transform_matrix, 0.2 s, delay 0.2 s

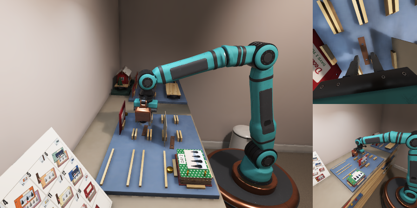R 94 -696 63, 0 0 -100, 17 99 0, 34. Base. Camera 969 -741 532, -92 10 -38, 9 99 5
matrix: -0.985 0.170 0.000 0.094 0.170 0.985 0.003 -0.696 0.001 0.003 -1.000 0.063; gripper: 0.034
base: 0.000 0.000 0.000

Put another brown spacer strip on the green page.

matrix: -0.986 0.168 -0.003 0.094 0.168 0.986 0.003 -0.697 0.004 0.002 -1.000 0.053
